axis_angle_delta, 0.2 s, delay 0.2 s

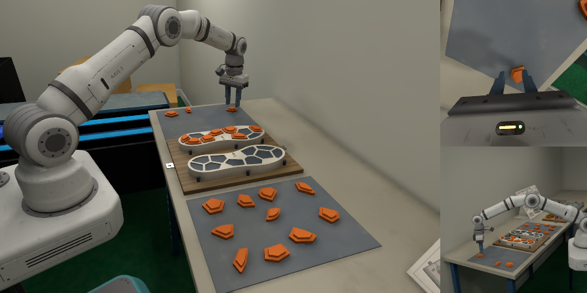R 751 182 33, 0 0 -100, -28 96 0, 36. Base. Camera 27 -656 456, 54 68 -50, 79 -61 2

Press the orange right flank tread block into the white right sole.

position: 1.2 1.3 -0.7; rotation: 0.01 -0.14 -0.99 1.9
base: 0.0 0.0 0.0
